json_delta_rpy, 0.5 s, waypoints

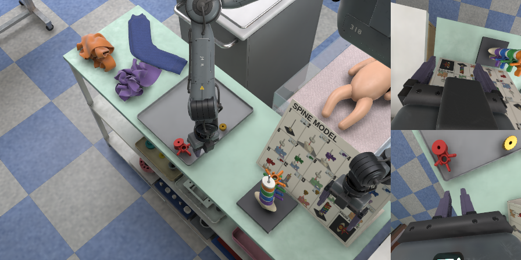R 488 -295 111, 7 -12 -99, -97 23 -10, 24. L 393 182 232, 29 0 -96, 0 -100 0, 94. Base. Camera 949 312 1504, -31 -42 -85, -73 68 -7

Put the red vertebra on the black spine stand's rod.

{"right": {"position": {"x": 8.8, "y": -58.8, "z": -46.1}, "rotation": {"roll": -2.1, "pitch": 3.9, "yaw": 11.5}}, "left": {"position": {"x": -0.1, "y": 0.0, "z": 0.2}}, "base": {"forward": -0.1, "left": -0.1, "turn_left": 0.0}}
